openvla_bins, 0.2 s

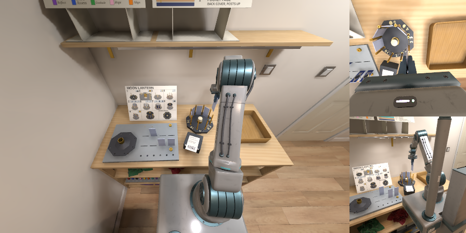R 292 -115 829, -1 66 75, 100 -2 3, 2. Base. Head -1 49. Camera 812, 0 -66 -75

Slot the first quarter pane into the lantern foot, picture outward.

131 133 136 129 131 129 0 128 128 128 128 128
